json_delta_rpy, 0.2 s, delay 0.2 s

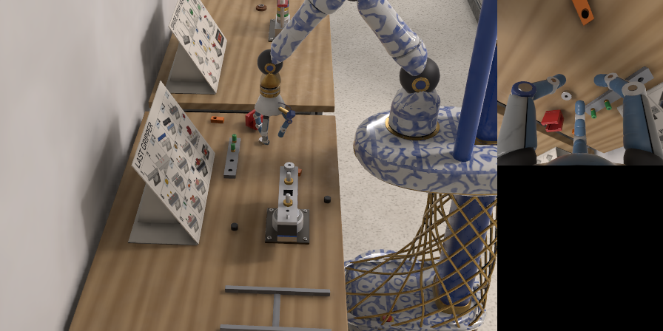R 486 -5 936, 0 0 -100, 96 27 0, 50, tips 0 -33 147, 28 16 146, -29 17 146. Base. Camera 408 1770 2142, 7 -80 -60, -100 -7 -2

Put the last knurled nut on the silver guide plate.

{"arm": {"position": {"x": 7.4, "y": -24.7, "z": -11.4}, "rotation": {"roll": -0.2, "pitch": -0.3, "yaw": 11.6}, "grip": 0.36}}
